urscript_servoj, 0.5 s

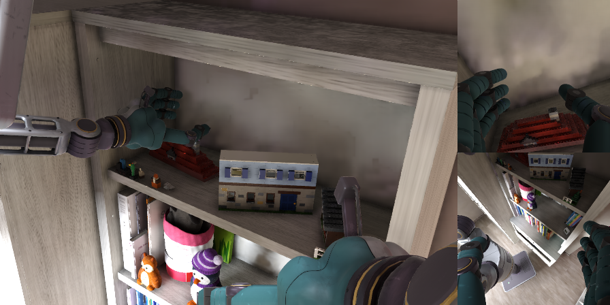R joints -60 -37 -33 97 -6 86 53, 388 -253 223, 30 69 -66, 89 -45 -7, 202, tips 0 -119 232, 37 116 235, 0 116 235, -37 116 235. L joints -26 -26 -34 127 33 -19 9, 658 520 172, 96 24 -11, 20 -94 -29, 110, tips 0 70 232, 37 -68 235, 0 -68 235, -37 -68 235. Torso joints 495. Camera 51 -554 639, 53 74 -43, 82 -57 3
servoj([-1.0554, -0.6441, -0.5678, 1.6926, -0.0971, 1.5032, 0.9165]) # right
rq_move(0) # right
set_thumb([0.000, -0.119, 0.232]) # right
set_index([0.037, 0.116, 0.235]) # right
set_middle([0.000, 0.116, 0.235]) # right
set_ring([-0.037, 0.116, 0.235]) # right
servoj([-0.4573, -0.4481, -0.5922, 2.2125, 0.5680, -0.3347, 0.1519]) # left
rq_move(116) # left
set_thumb([0.000, 0.070, 0.232]) # left
set_index([0.037, -0.068, 0.235]) # left
set_middle([0.000, -0.068, 0.235]) # left
set_ring([-0.037, -0.068, 0.235]) # left
set_torso([0.495])

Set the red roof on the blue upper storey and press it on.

servoj([-0.5631, -0.4470, -0.7390, 2.2882, 0.4064, -0.4257, 0.1979]) # left
rq_move(108) # left
set_thumb([0.000, 0.074, 0.232]) # left
set_index([0.037, -0.071, 0.235]) # left
set_middle([0.000, -0.071, 0.235]) # left
set_ring([-0.037, -0.071, 0.235]) # left
